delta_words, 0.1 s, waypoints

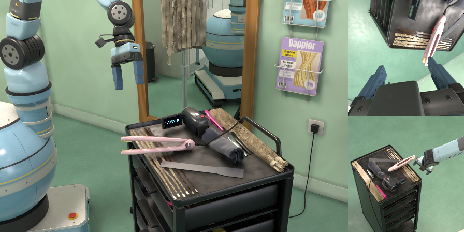R -156 464 1235, 9 88 -46, 72 -38 -57, 94. Camera 1450, -1 43 90, 100 2 0

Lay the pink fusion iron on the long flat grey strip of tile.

R down 5 near 60 tipaway 9 cw 7 tipright 7
